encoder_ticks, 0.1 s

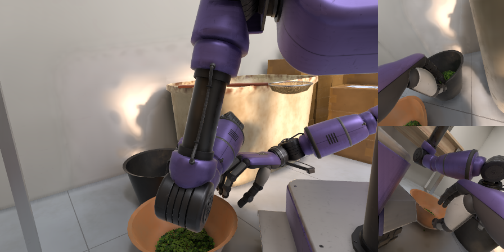R joints 77 -4 -107 67 -24 38 69, 379 365 169, -39 52 -76, -37 66 65, 66, tips 26 36 217, 37 128 219, 7 128 219, -22 129 213, -48 133 191. L joints 8 13 -5 124 -40 -88 88, 594 574 192, 25 19 -95, -19 -95 -24, 0, tips 27 -71 217, 37 -94 219, 7 -96 219, -22 -98 212, -48 -112 191. Torso joints 12. Camera -485 336 683, 94 21 -25, 20 -98 -6
2929,2002,832,2814,1774,2476,2839,66,26,36,217,37,128,219,7,128,219,-22,129,213,-48,133,191,2144,2199,1992,3461,1596,1042,3047,0,27,-71,217,37,-94,219,7,-96,219,-22,-98,212,-48,-112,191,12

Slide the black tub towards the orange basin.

2928,2002,833,2814,1774,2476,2838,66,26,36,217,37,128,219,7,128,219,-22,129,213,-48,133,191,2144,2198,1998,3469,1613,1038,3039,0,29,-99,206,36,-80,214,7,-86,215,-21,-95,211,-48,-112,191,13
